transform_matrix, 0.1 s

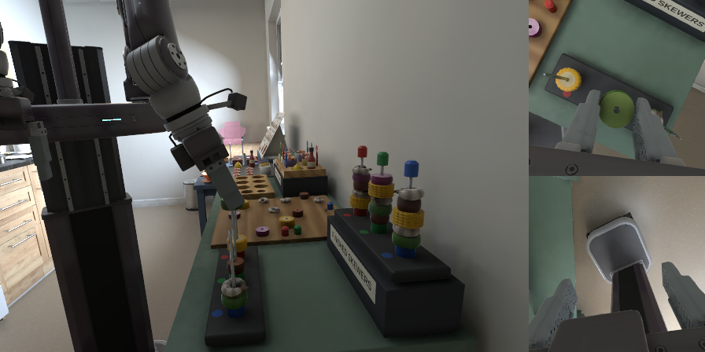R 309 -114 230, 0 0 -100, -26 -97 0, 94. L 510 186 178, 10 39 -92, 97 -25 -1, 36. Base. Camera 921 -23 317, -81 55 -23, 57 82 -4
right matrix: 0.966 -0.258 0.000 0.309 -0.258 -0.966 0.000 -0.114 0.000 0.000 -1.000 0.230; gripper: 0.094
left matrix: 0.234 0.968 0.096 0.510 0.886 -0.252 0.390 0.186 0.401 -0.006 -0.916 0.178; gripper: 0.036
base: 0.000 0.000 0.000

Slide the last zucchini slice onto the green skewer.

right matrix: 0.966 -0.258 0.000 0.309 -0.258 -0.966 -0.001 -0.114 0.000 0.001 -1.000 0.230
left matrix: 0.234 0.967 0.096 0.509 0.885 -0.253 0.391 0.186 0.402 -0.006 -0.915 0.167; gripper: 0.034
